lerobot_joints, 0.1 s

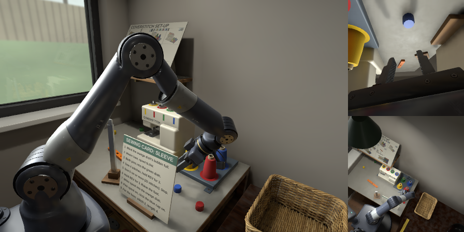R joints 33 44 81 27 87 -155, 442 -124 111, -14 63 -76, -93 -35 -12, 48. Torso joints 421. Base. Camera -62 -491 520, 73 59 -33, 64 -77 4
{"j1.pos": 32.7, "j2.pos": 44.2, "j3.pos": 80.8, "j4.pos": 27.2, "j5.pos": 86.6, "j6.pos": -155.1, "grip.pos": 44, "t1.pos": 421.4, "forward.pos": 0.0, "left.pos": 0.0, "turn_left.pos": 0.0}

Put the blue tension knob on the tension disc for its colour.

{"j1.pos": 35.5, "j2.pos": 50.5, "j3.pos": 77.7, "j4.pos": 27.4, "j5.pos": 90.1, "j6.pos": -152.9, "grip.pos": 44, "t1.pos": 421.4, "forward.pos": 0.0, "left.pos": 0.0, "turn_left.pos": 0.0}
